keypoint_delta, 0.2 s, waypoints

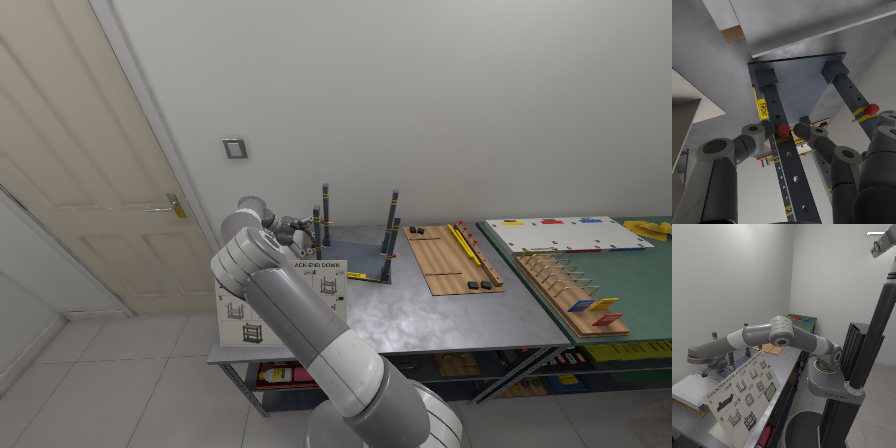R -100 656 662, 65 74 17, 11 -31 94, 25, tips 0 -25 176, 30 121 161, 0 23 178, -30 119 161. Base. Camera 807, 0 64 77, 100 0 0

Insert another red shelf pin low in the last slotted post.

R499500500500502496501499504t500500500i500503497m500500500r500504497
